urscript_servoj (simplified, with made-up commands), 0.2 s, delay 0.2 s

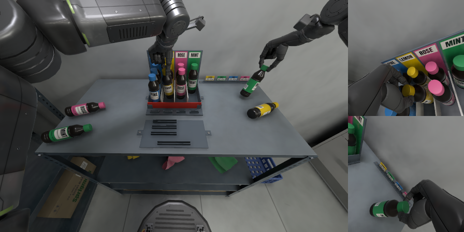R joints 110 47 -76 56 91 -77 -11, 652 -382 1058, 0 0 -100, 94 34 0, 13, tips 15 26 124, 15 64 126, 7 45 62, -10 43 56, -22 42 51. L joints 127 10 -107 71 83 -86 86, 620 53 1052, 2 1 -100, -89 -46 -2, 13, tips 16 -27 124, 16 -64 126, 6 -45 63, -10 -43 55, -22 -41 51. Torso joints 206. Base. Head 2 40. Camera 143 0 1290, 67 2 -74, 3 -100 -1
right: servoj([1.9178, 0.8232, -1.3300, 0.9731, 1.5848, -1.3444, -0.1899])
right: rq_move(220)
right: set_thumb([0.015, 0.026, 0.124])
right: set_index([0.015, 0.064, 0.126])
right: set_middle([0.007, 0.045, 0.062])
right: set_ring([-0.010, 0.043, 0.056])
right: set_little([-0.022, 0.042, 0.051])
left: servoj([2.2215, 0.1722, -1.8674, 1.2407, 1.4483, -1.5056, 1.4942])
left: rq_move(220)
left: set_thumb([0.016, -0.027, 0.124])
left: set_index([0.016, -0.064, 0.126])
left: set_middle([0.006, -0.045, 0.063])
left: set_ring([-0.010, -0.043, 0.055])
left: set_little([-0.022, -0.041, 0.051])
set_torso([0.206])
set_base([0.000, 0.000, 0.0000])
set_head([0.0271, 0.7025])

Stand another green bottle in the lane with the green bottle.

right: servoj([1.9192, 0.8198, -1.3298, 0.9680, 1.5855, -1.3462, -0.1910])
right: rq_move(255)
right: set_thumb([0.018, 0.044, 0.119])
right: set_index([0.018, 0.046, 0.120])
right: set_ring([-0.011, 0.043, 0.055])
left: servoj([2.2084, 0.1489, -1.8660, 1.2102, 1.4470, -1.5038, 1.4886])
left: rq_move(254)
left: set_thumb([0.018, -0.044, 0.120])
left: set_index([0.018, -0.048, 0.120])
left: set_little([-0.021, -0.041, 0.051])
set_base([0.000, 0.000, 0.0001])
